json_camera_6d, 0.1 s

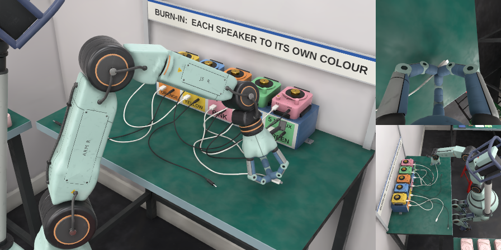R 222 144 1229, 38 86 33, 2 35 -94, 1, tips 0 -10 132, 5 3 130, -8 5 132. Base. Camera 828, 1 -84 -54
{"arm": {"position": [0.222, 0.144, 1.229], "rotation": [0.926, -0.360, -0.110, 0.024, 0.350, -0.936], "gripper": 0.001, "thumb": [0.000, -0.010, 0.132], "index": [0.005, 0.003, 0.130], "middle": [-0.008, 0.005, 0.132]}, "base": [0.000, 0.000, 0.000]}

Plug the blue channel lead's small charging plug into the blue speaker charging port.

{"arm": {"position": [0.208, 0.118, 1.222], "rotation": [0.925, -0.363, -0.107, 0.029, 0.350, -0.936], "gripper": 0.000, "thumb": [0.000, -0.007, 0.130], "index": [0.003, 0.002, 0.129], "middle": [-0.004, 0.002, 0.129]}, "base": [0.000, 0.000, 0.000]}
